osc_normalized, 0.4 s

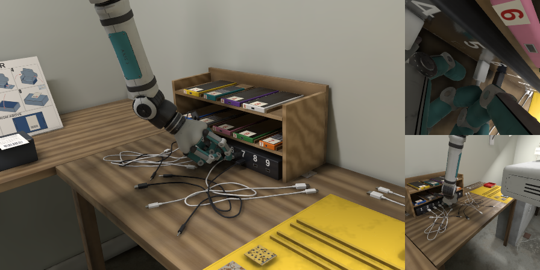R 683 76 19, 62 -37 -69, -26 -93 26, 25, tips 0 -26 141, -21 7 90, 14 20 147, 10 2 116, 8 -10 115. Base. Camera 159 -779 459, 45 82 -34, 86 -50 -7

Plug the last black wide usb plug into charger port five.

[-0.046, -0.008, 0.068, 0.327, 0.093, 0.078, 0.64, 0.000, 0.008, -0.011, 0.000, 0.000, 0.000, 0.000, 0.000, 0.000, 0.007, -0.012, -0.012, 0.000, 0.000, 0.000, 0.000, 0.000, 0.000]
